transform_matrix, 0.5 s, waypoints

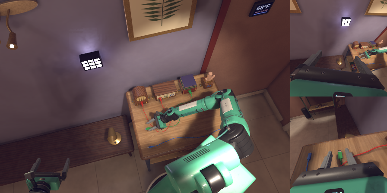R 521 -154 869, 35 73 -59, 90 -44 -1, 44. L 501 367 1445, 68 -52 -53, -64 -76 -8, 110. Base. Camera 92 154 2381, 37 -26 -89, -64 -77 -5
right matrix: 0.262 0.900 0.348 0.521 0.527 -0.436 0.730 -0.154 0.809 -0.008 -0.588 0.869; gripper: 0.044
left matrix: 0.358 -0.644 0.676 0.501 -0.393 -0.761 -0.517 0.367 0.847 -0.080 -0.526 1.445; gripper: 0.110
base: 0.000 0.000 0.000

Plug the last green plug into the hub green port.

right matrix: 0.262 0.900 0.348 0.525 0.527 -0.436 0.730 -0.148 0.808 -0.008 -0.589 0.837; gripper: 0.034
left matrix: 0.358 -0.644 0.676 0.501 -0.394 -0.760 -0.516 0.367 0.846 -0.081 -0.526 1.445
